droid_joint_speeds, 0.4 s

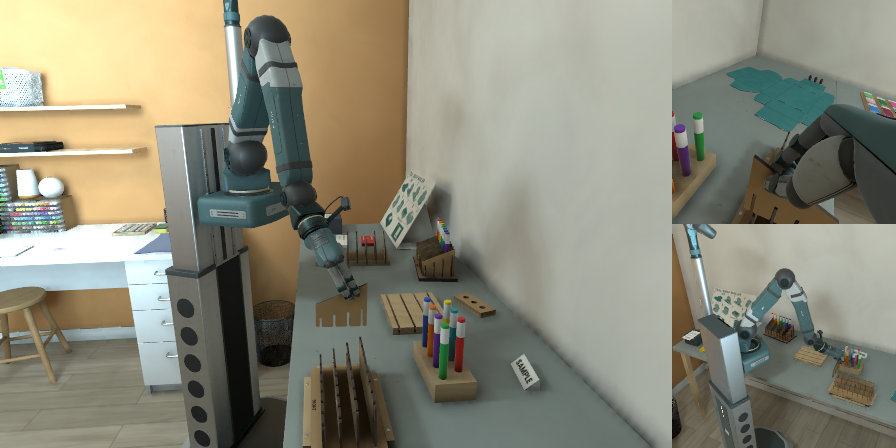R joints 39 32 134 -34 38, 463 -288 195, 45 11 -89, 36 -93 7, 0, tips 16 39 124, 20 52 126, 4 53 125. Torso joints 748. Base. Camera 699 -1014 534, -34 91 -26, 94 34 -2

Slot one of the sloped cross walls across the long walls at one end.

[0.02, 0.00, 0.00, 0.01, 0.00, 1.00, 0.000, 0.000, 0.000, 0.000, 0.000, 0.000, 0.000, 0.000, 0.000, 0.000, 0.000, 0.000, 0.000]
